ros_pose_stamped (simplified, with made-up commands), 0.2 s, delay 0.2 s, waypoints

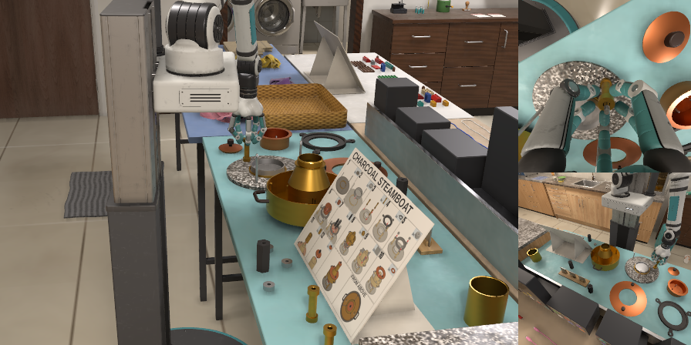R 216 447 92, 0 0 -100, 95 32 0, 33, tips 0 -26 146, 25 -8 146, 15 20 146, -14 19 146, -22 -8 146. Base. Camera 104 -1597 847, 7 92 -39, 100 -7 2
pose: {position: {x: 0.2157, y: 0.4465, z: 0.0925}, orientation: {x: 0.581, y: 0.814, z: -0.003, w: 0.000}}
gripper: {position: 0.0334}
thumb: {thumb_x: 0.0000, thumb_y: -0.0256, thumb_z: 0.1460}
index: {index_x: 0.0248, index_y: -0.0083, index_z: 0.1463}
middle: {middle_x: 0.0149, middle_y: 0.0197, middle_z: 0.1457}
ring: {ring_x: -0.0141, ring_y: 0.0191, ring_z: 0.1457}
little: {little_x: -0.0223, little_y: -0.0079, little_z: 0.1461}
base: {forward: 0.0000, left: 0.0000, turn_left: 0.000}

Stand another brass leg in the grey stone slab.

pose: {position: {x: 0.2158, y: 0.4469, z: 0.1116}, orientation: {x: 0.581, y: 0.814, z: -0.002, w: 0.000}}
gripper: {position: 0.0424}
thumb: {thumb_x: 0.0000, thumb_y: -0.0301, thumb_z: 0.1459}
index: {index_x: 0.0278, index_y: -0.0093, index_z: 0.1463}
middle: {middle_x: 0.0180, middle_y: 0.0253, middle_z: 0.1455}
ring: {ring_x: -0.0170, ring_y: 0.0233, ring_z: 0.1462}
little: {little_x: -0.0277, little_y: -0.0096, little_z: 0.1461}
base: {forward: 0.0004, left: -0.0002, turn_left: 0.000}
